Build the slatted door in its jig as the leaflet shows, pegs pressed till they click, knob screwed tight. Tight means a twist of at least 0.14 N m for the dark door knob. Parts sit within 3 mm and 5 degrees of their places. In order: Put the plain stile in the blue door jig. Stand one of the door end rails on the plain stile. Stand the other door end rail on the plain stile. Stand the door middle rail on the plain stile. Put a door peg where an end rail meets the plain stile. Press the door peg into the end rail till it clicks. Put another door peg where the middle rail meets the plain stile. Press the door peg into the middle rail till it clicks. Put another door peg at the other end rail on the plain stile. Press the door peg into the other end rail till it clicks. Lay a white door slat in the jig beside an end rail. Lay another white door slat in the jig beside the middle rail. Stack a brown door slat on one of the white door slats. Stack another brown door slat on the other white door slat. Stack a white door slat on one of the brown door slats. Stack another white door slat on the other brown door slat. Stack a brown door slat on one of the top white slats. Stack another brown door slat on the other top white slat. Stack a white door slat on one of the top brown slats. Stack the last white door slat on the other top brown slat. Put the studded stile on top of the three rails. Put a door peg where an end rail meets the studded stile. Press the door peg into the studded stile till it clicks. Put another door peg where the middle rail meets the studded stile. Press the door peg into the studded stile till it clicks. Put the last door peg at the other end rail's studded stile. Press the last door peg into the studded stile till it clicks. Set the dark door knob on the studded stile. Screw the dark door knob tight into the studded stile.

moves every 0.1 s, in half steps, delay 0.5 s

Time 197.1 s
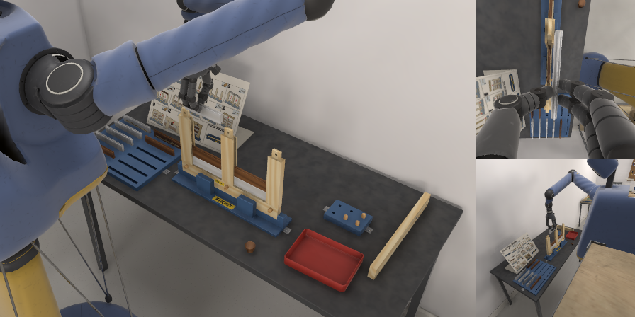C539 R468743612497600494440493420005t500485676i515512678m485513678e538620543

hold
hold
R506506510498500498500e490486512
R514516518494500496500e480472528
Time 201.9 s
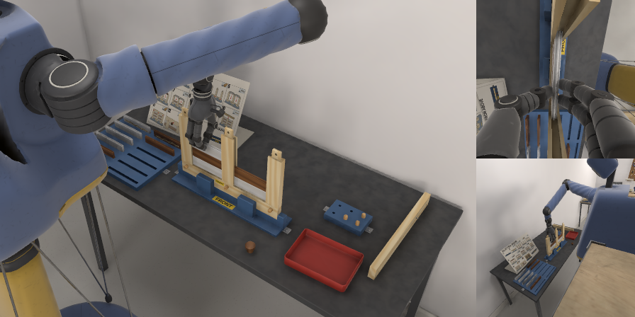C539 R470785615497600492439492421006t500484677i515513678m485513678e538643557

hold
Rt500499500m500501500
R498494500t500499500
R496472500
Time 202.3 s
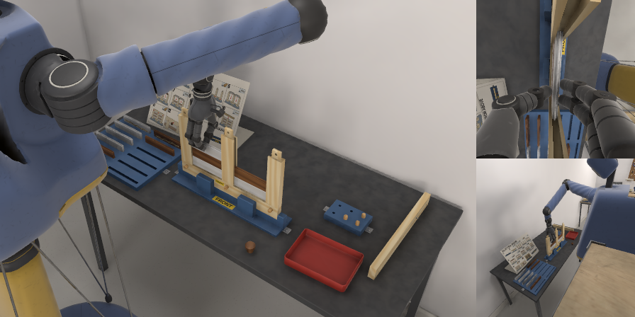C539 R470785615497600492439492421013t500481677i515517678m485517678e538643557

R494450496
R482442480
R466452458500500500500
R446468432e504484482
R430482416e502492492
R424492426e496502510
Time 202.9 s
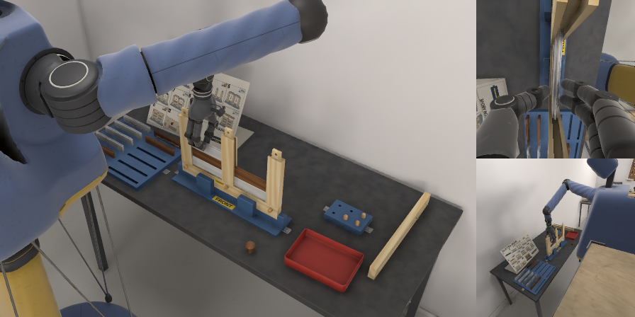C539 R470782615497600492439492421017t500480677i515519678m485519678e538639555

R422500452e490510532
R408512496500500500500e468520578
R394524536502500500500e450530612
R390532566e432538628
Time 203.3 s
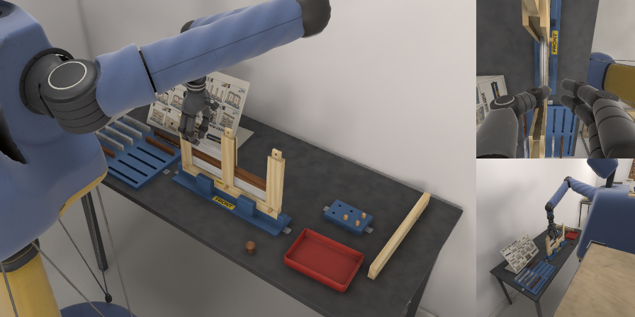C539 R462773604497600493439493421017t500479677i515519678m485519678e539635553

R394532580e426538622
R398532586e424536612
R402532590
R406532594
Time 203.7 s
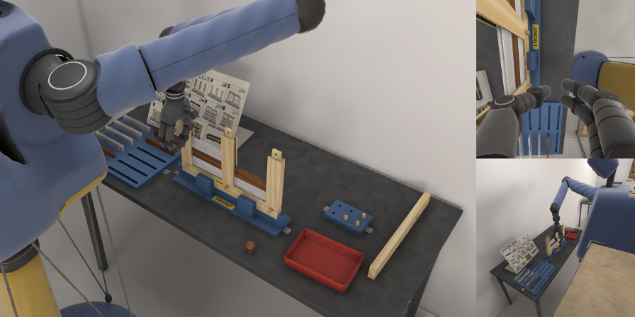C539 R448774597498600494439494421017t500479677i515519678m485519678e535637562

R408534596502500502500e422544582
R410536596e420538576
R410536596502500502500e420538570
R410536598502500502500e414544566
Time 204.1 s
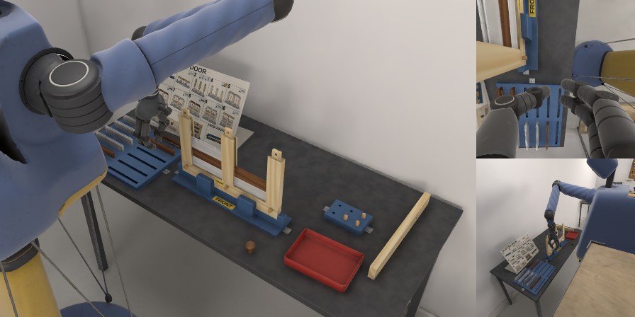C539 R426781612498600494439494421017t500479677i515519678m485519678e518644589

R410536598e412544562
R412534598e410538558
R412532598502500502500e408538552
R412538596
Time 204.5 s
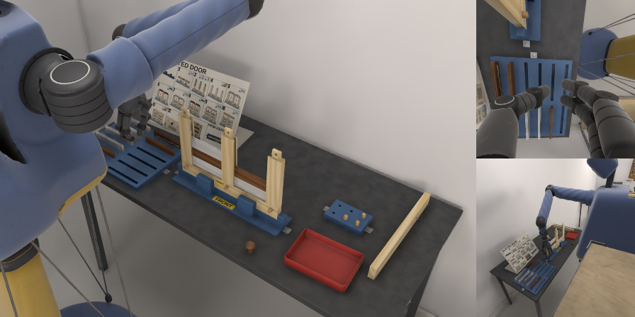C539 R407789632497600493439493421017t500479677i515519678m485519678e500652609

R416538596
R432552576
R452560554
R478554528
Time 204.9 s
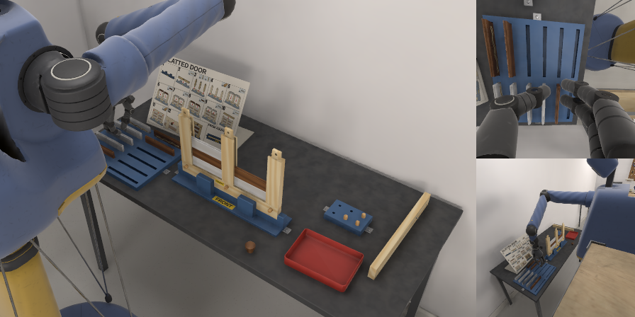C539 R386797655496600493439492421017t500479677i515519678m485519678e475662625

R494538510e490526500
R504520500e502510498
R504506496502500502500
hold
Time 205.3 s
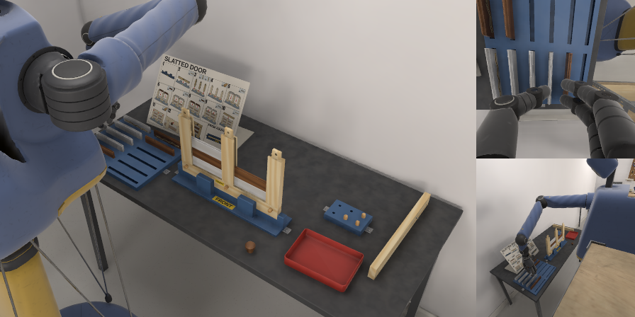C539 R370807672495600492439491421017t500479677i515519678m485519678e456672633

hold
hold
hold
hold
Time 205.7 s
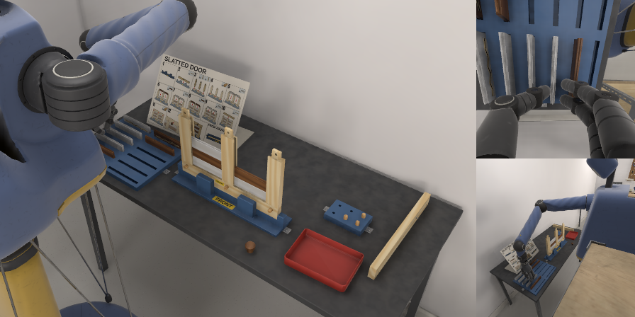C539 R368814675495600493439492421017t500479677i515519678m485519678e454675633

R502500498
hold
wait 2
R498514500
R498530502498498500500
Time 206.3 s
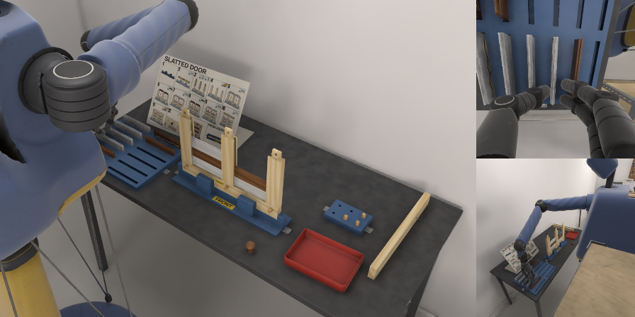C539 R368814675495600493439491421017t500479677i515519678m485519678e455675633

R498542502
R498540502e494542496
R498534498e502548492
R500522498t500504500i500495500m500496500e504544492
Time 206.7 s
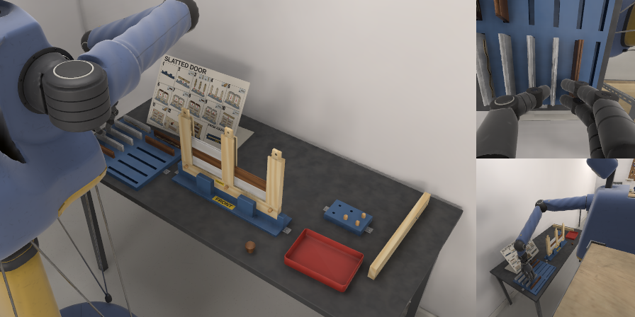C539 R369815675495600493439491421017t500479677i515519678m485519678e455676633

R500510496t500505500i500494500m500495500e504528494
R500502498t500505500m500495500
Rt500505500i500494500m500495500
Rt500501500i500499500m500495500
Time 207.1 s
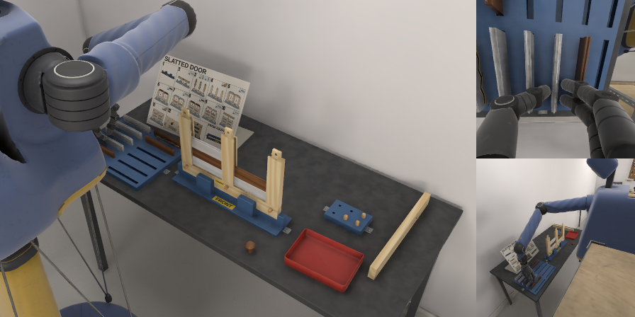C539 R368822675494600492440490420017t500479677i515519678m485519678e453682633

Rt500503499i500497499m500498499
Rt500508496i500493496m500494497
Rt500514494i500489495m500491496
Rt500515493i500488495m500490495
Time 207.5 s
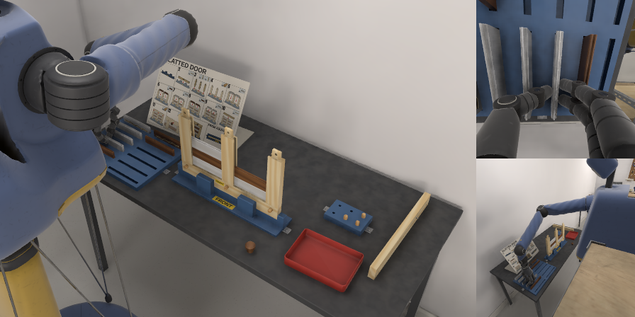C539 R369826675494600492440490420009t500484677i515514679m485515678e454688632

Rm500490496
hold
hold
R500472498
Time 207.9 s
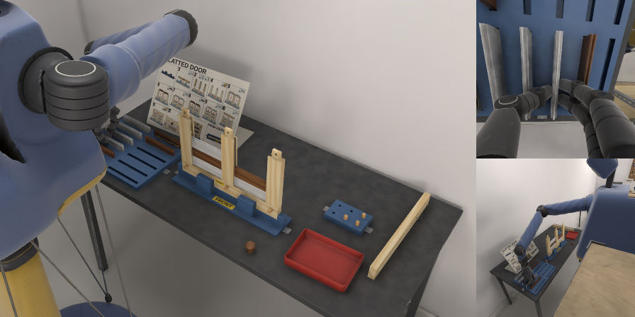C539 R368826675494600492440491420006t500485677i515513678m485513678e454688632

R500444498
R502416498
R508402490
R528398472
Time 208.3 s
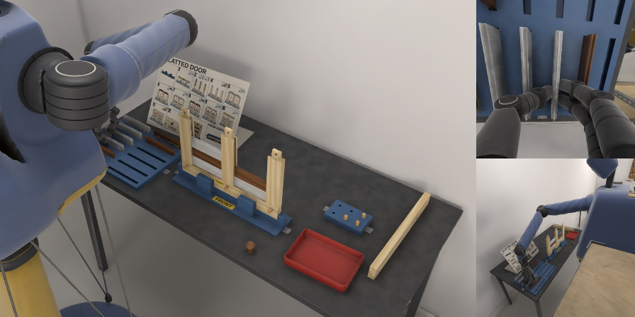C539 R368826675494600492440490420005t500486676i515513678m485513678e454688632

R552404452498498500500e574434476
R572416436e590434464
R584426426498496500500
R588434420496496500500
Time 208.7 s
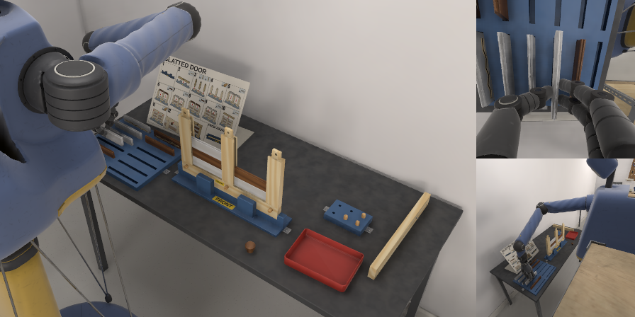C539 R369813675494600493440491420005t500486676i515513678m485513678e457682632

R588440418
R586438418496498500500
R584436418e594448430
R582432418498496500500e586442426
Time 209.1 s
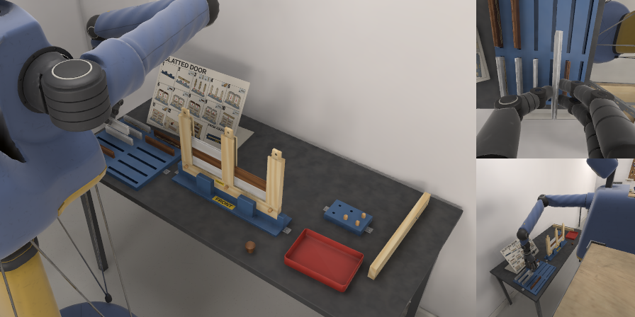C539 R383793663495600493441491420005t500486676i515513678m485513678e476664625

R580430418e584444420
R580430420e582446414
R582432422
R584434424498498498500
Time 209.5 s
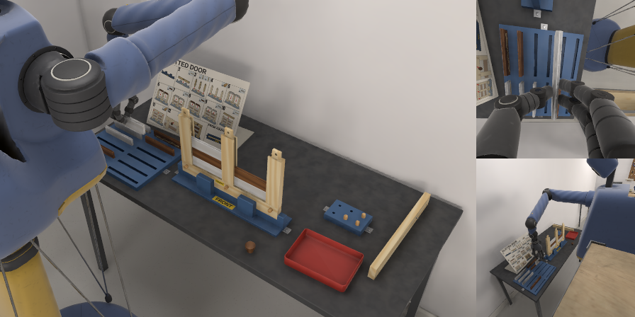C539 R401780647494600493443491419005t500486676i515513678m485513678e497654611

R588436424
R594442426e574454382
R598446428e570456374
R602452432498502498500e566466368
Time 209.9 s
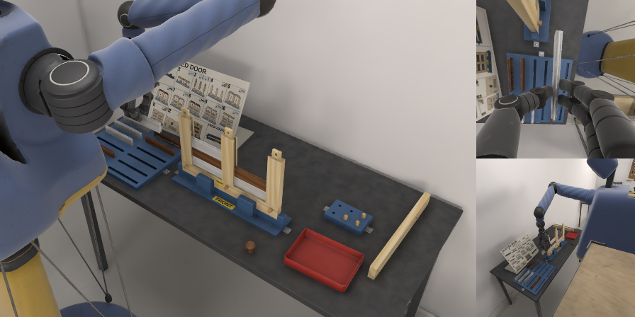C539 R418766630494600493444491418005t500486676i515513678m485513678e514642593

R606456436e562474360
R610460438498502498500e556480354
R612460440498502498500e546484354
R614460444498502498500e540488352
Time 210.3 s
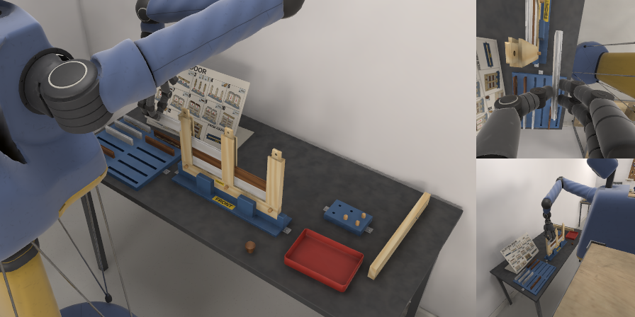C539 R438754615495600493444491417005t500486676i515513678m485513678e530633569

R614458446498502498500e532494354
R614458446498504496500e524496360
R614460448e514494366
R610470452e502480382
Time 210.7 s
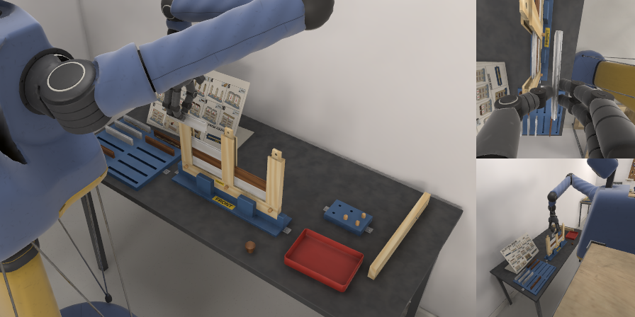C539 R461745602495600493443492418005t500486676i515513678m485513678e541628540

R602484456498502498500e498484396
R582508466e496484426
R558530474498502498500e498496456
R532538488e502506482
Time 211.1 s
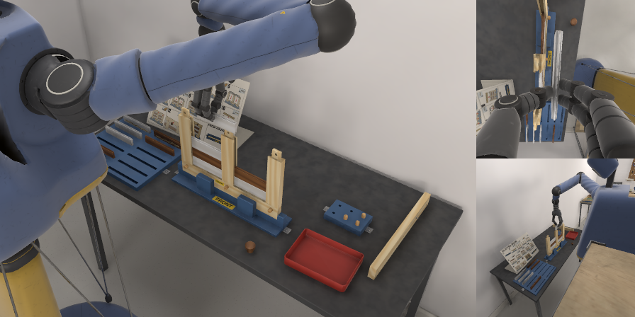C539 R482738593496600494441492419005t500486676i515513678m485513678e546626517

R510534494500502496500
R498520498
hold
hold
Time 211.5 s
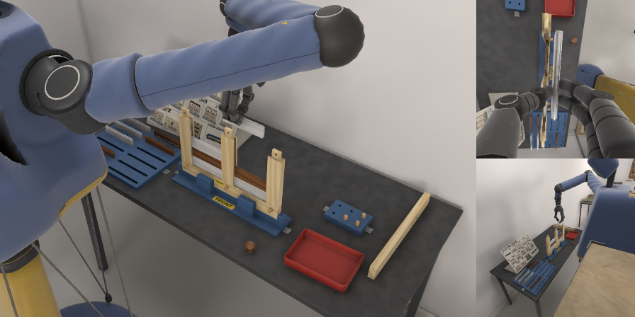C539 R503738584495600493440492420005t500486676i515513678m485513678e546622495

hold
hold
R498498500
R496498502
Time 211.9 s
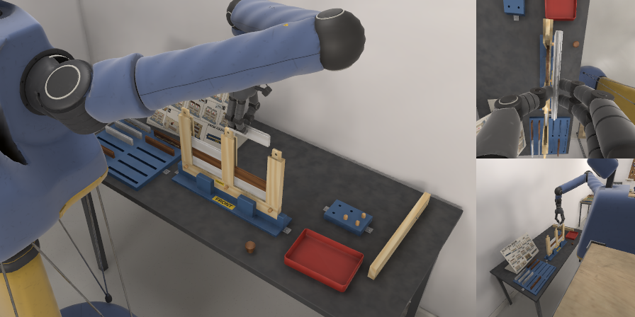C539 R504744583497600493440493421005t500486676i515513678m485513678e546624495

hold
hold
hold
R504504512496500498500
R512512522494498498500
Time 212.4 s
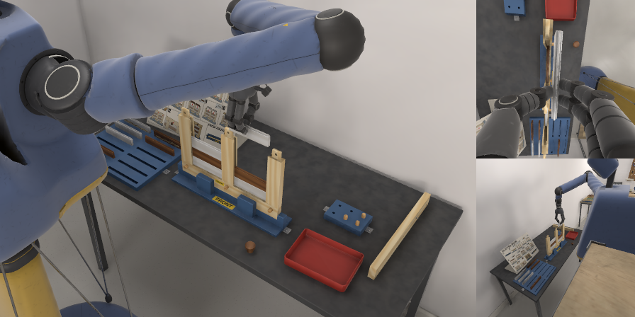C539 R505744583497600493440493421005t500486676i515513678m485513678e546624495

R512526524494498496500
R504536514494500494500
R498536504
R496530500498500496500e504514518
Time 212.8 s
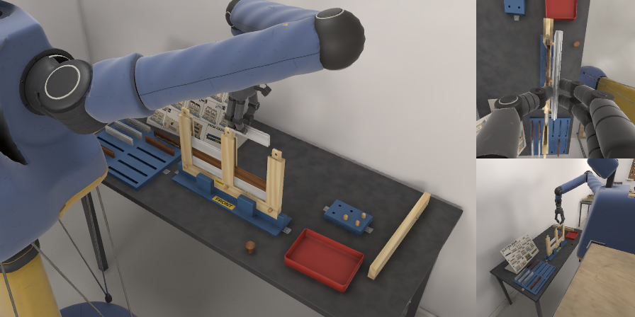C539 R504744584497600493440493421005t500486676i515513678m485513678e546624497

R496522496e502508510
R496514498
R496510502
R494508504
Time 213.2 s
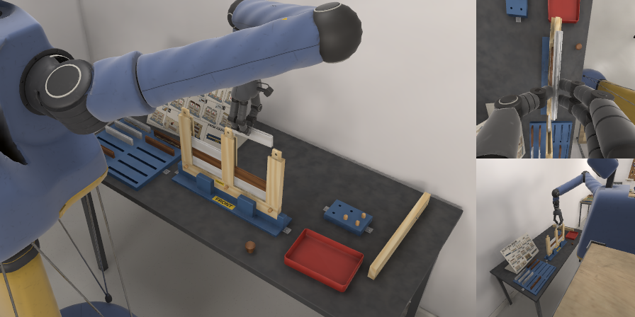C539 R507749588499599489440491421005t500486676i515513678m485513678e547625504

R496508502504500504500
R498506498506500506500
R500502496506500506500
hold
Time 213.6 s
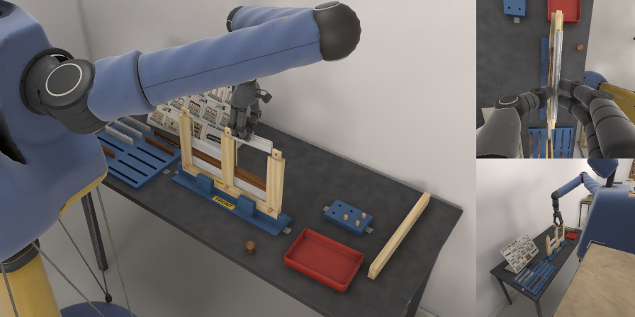C539 R507755587501599488440491421005t500486676i515513678m485513678e547627508

hold
hold
hold
hold
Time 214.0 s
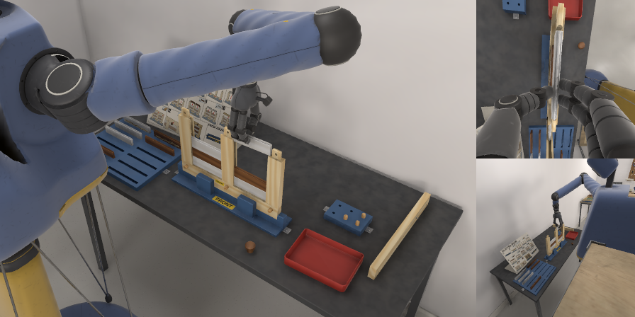C539 R507757588498600490440491420005t500486676i515513678m485513678e548629504

R496496498
hold
Rm500489495
hold
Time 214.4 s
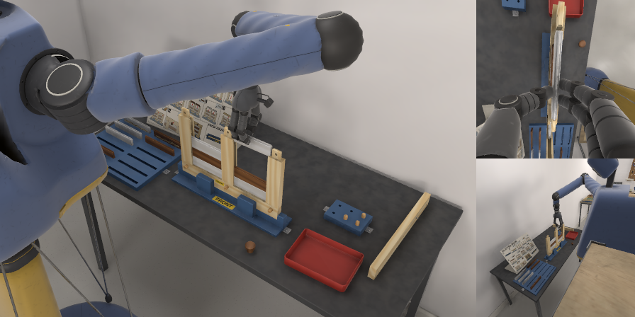C539 R507757588497600491440491420005t500486676i515513678m485513678e548630504

R496498500
R496502498
R498518498
R500538498500500502500
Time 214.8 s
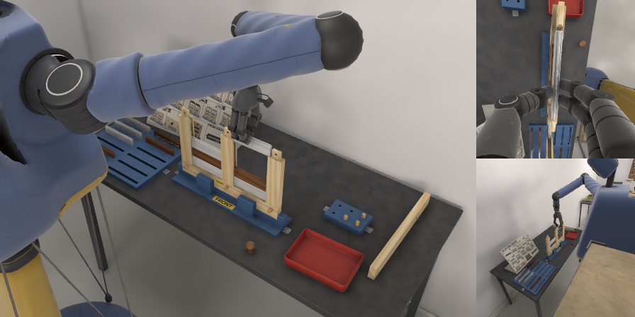C539 R507757588497600491440491420005t500486676i515513678m485513678e548630504

R500564500
R498582500e510548514
R496584498e508544518
R496572500
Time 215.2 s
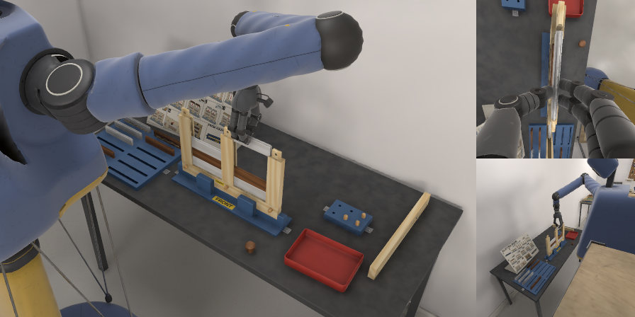C539 R506758588497600491440491420005t500486676i515513678m485513677e548631504

R496552500e508548500
R498536498e508554488
R498524498e506542488
R498518500
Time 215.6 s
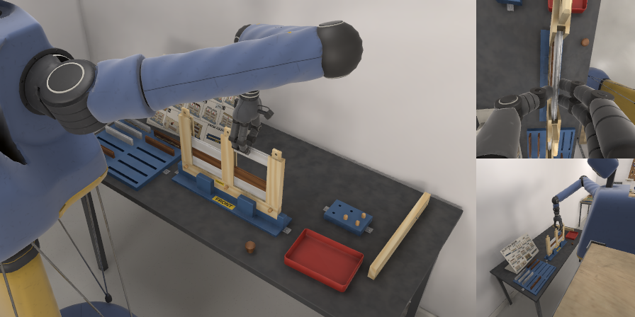C539 R507772588496599491440490420005t500486676i515513678m485513677e550639508

R496508500502500498500
hold
hold
hold
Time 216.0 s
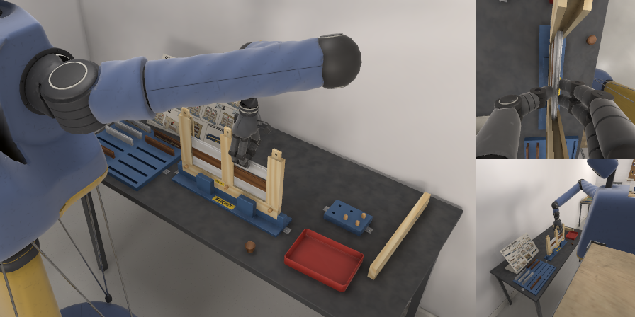C539 R507783587496599491440490420005t500486676i515513678m485513677e551648509

Rt500510496i500491497m500492497
Rt500503499i500497499m500497499
Rt500499500i500501500m500501500
Rt500498500i500502500m500502500
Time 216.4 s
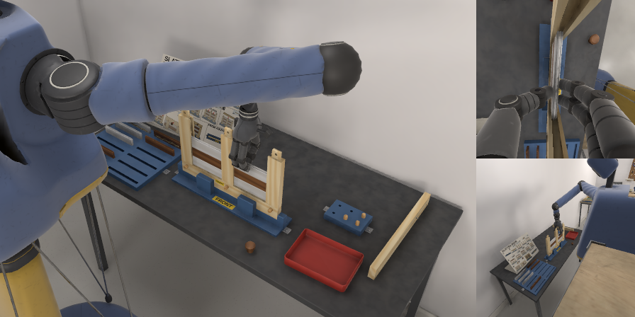C539 R507785587496600492440491420004t500486676i515513678m485513677e551649509

Rt500497500i500503500m500503500
Rt500497500i500503500m500503500
Rm500503500
Ri500503500
Rt500499500m500502500
Rt500499500
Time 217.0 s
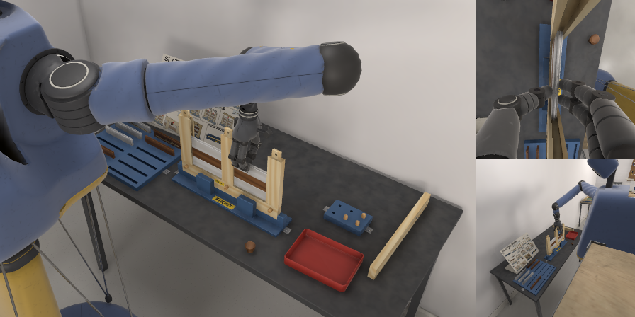C539 R507785587496600492440491420009t500483676i515515678m485515678e551649509

R498494500
R498474500
R494452498
R484444484
R470450466
R450464438e500488450
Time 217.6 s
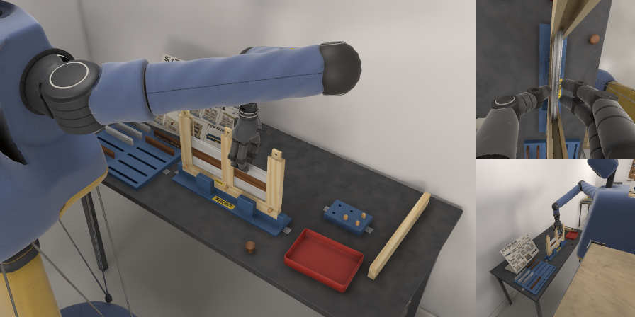C539 R507785587496600492440491420016t500480677i515519678m485518678e551649509

R434478418e500496446
R428488420e500502456
R426496440498500502500
R414504482
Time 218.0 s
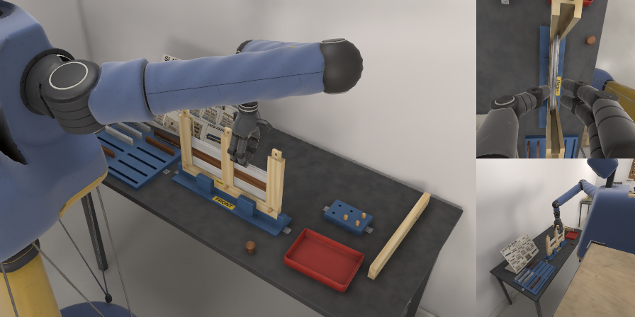C539 R506778586497600492440492420016t500480677i515519678m485519678e551645506

R402512520500500502500
R396518552500500500500e496508630
R398520568e486508650
R400522576502500500500e474514654
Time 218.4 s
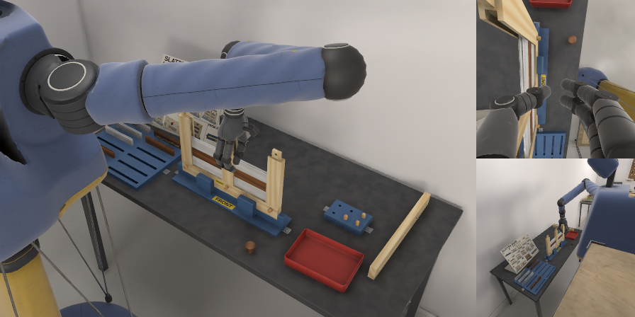C539 R493772570497600493440492420016t500480677i515519678m485519678e551644496

R400522578e466522648
R400520578e458526642
R398520580e452524638
R394522578e444528634
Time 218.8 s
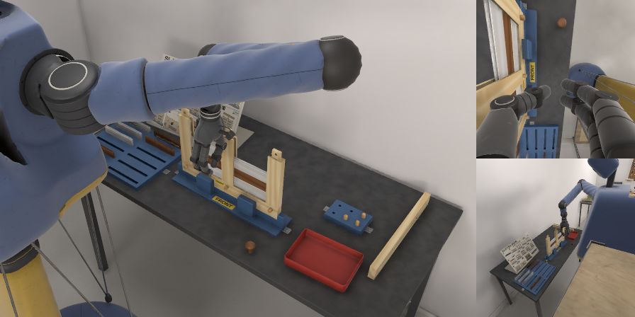C539 R476775573497600492440492420016t500480677i515519678m485519678e550645514

R394520578e434530630
R394522576e434532618
R394522576e430530610
R396522576e426536602
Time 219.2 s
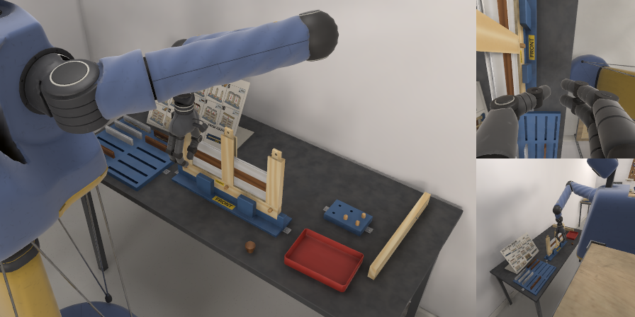C539 R453781591497600493440493420016t500480677i515519678m485519678e539650557

R398526576502500502500e422534594
R400526578
R400526580
R400524582
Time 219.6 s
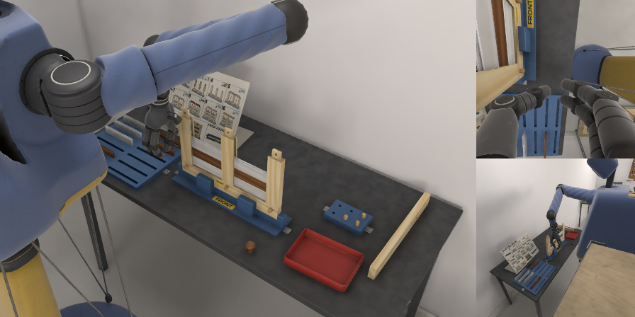C539 R431785608497600493440492420016t500480677i515519678m485519678e523655585

R402524582e416532568
R402522582502500502500e412528564
R400518584e410524560
R400518582e404526558
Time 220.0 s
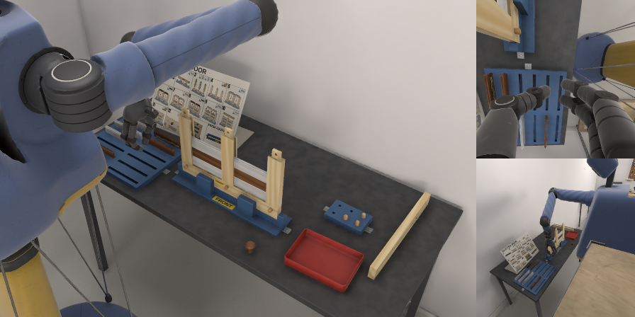C539 R410791624496600493440492420016t500480677i515519678m485519678e505662605

R402514584e404520552
R404524580e400528548
R408534576e404536540
R426552558e420546528
